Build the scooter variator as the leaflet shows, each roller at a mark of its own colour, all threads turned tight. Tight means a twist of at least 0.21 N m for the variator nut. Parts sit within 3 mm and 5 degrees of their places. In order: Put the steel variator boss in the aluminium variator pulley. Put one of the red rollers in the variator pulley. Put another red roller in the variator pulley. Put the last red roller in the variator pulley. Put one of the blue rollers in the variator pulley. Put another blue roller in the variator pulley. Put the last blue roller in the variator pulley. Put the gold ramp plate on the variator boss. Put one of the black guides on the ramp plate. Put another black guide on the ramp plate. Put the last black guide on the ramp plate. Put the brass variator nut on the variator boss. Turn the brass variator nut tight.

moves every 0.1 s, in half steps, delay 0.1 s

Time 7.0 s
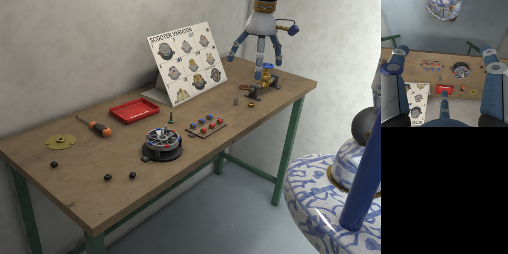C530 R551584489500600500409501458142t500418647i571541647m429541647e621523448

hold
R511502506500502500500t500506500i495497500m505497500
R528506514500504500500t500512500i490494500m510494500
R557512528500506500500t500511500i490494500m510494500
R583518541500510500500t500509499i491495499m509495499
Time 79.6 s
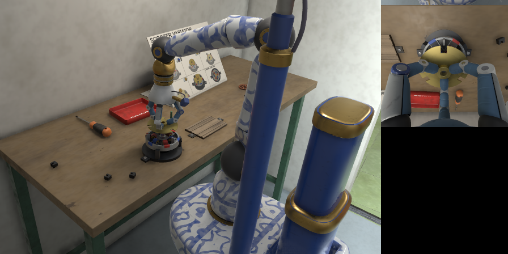C530 R485642496500600500406500467023t500479632i516509632m484509632e552555457

hold
R498508500
R498518498500498500500
R498522498e495500505
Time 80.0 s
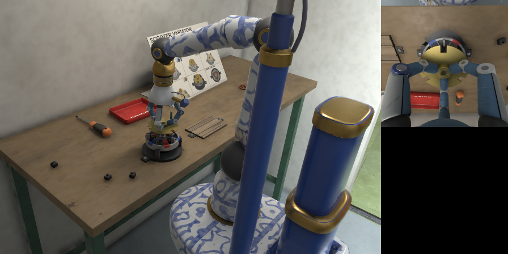C530 R485644496500600500406500467023t500478632i516509632m484508632e551555456

R500518500e495500505
R500520502
R500524500
R500522500
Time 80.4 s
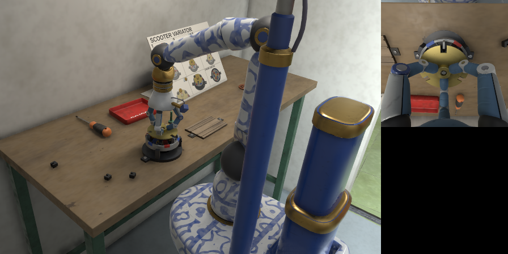C530 R485648496500600500406500466023t500478632i516508632m484508632e549555457

R502514500
R500508500
hold
hold
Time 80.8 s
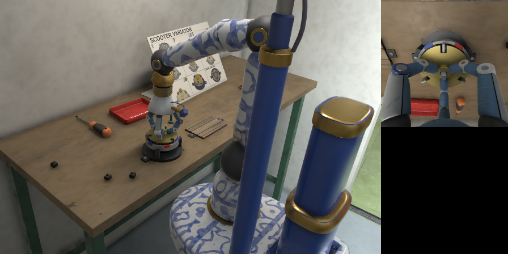C530 R485651496500600500406500466023t500478632i516508632m484508632e547554456

R502498500
Rt500505497i494496496m505497497
Rt500502499i498499499m502499499
Rt500499500i501500500m499500500
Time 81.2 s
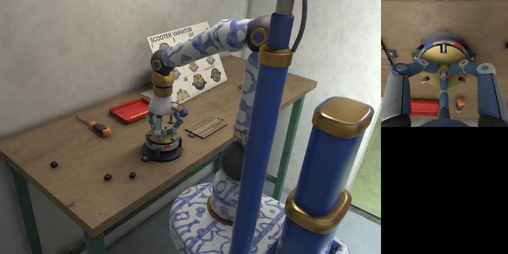C530 R485651496500600500406500466023t500478632i517509632m483509632e547554456

R500500500t500498500i501500500m499500500
Rt500498500i502500500m499501500
Rt500497500i502501500m498501500
Rt500496499i504502499m496502499
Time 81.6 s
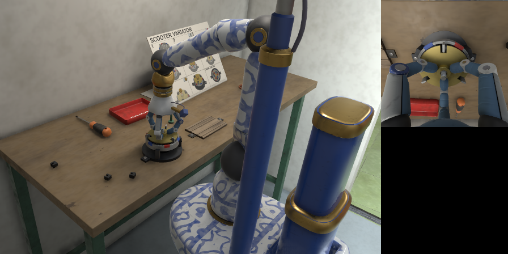C530 R485651496500600500406500466028t500476632i519510633m482510633e547554456

Rt500498500
Ri503502500m497502500
hold
hold
Ri500501500
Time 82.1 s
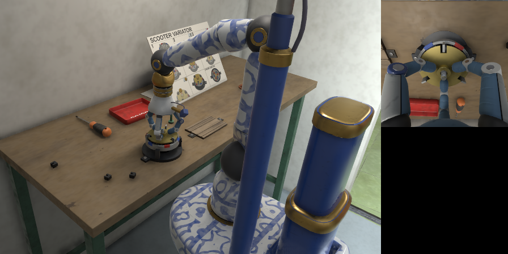C530 R485651496500600500406500466035t500474632i522513632m478512632e547554456

Ri500501500m500501500
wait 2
R500482500
R498462500
R492442497
R485434494
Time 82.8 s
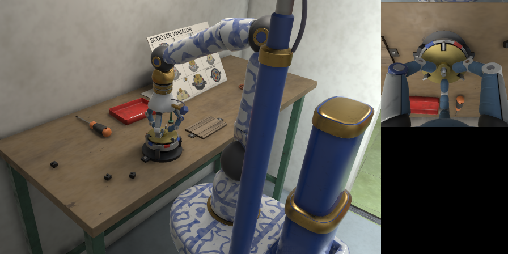C530 R485645496500600500406500466036t500474632i522513632m478513632e551555457

R483442494
R485458494
R490478497
hold
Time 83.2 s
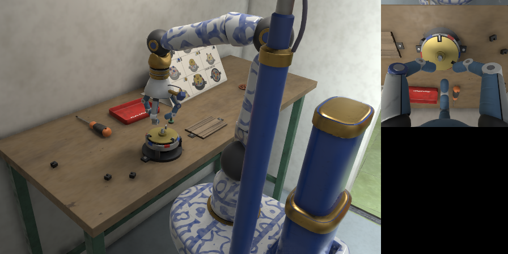C530 R481635494500600500406500466036t500474632i522513632m478513632e551555457

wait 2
Rt500498502i502501502m498501502
Rt500487510i512507510m488507510
Rt500472515i530517516m470517516
Rt500456512i540523512m460523512
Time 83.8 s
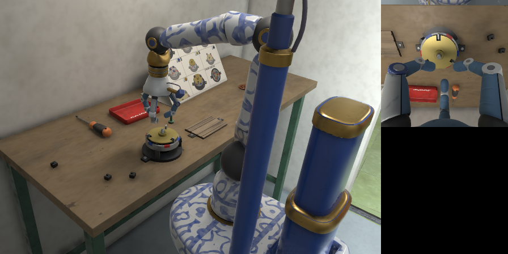C530 R481634494500600500406500466051t500466639i529517639m471517639e551555457

Rt500463505i535520504m465520504
Rt500474499i522513498m478513498
Rt500487497
Rt500494498
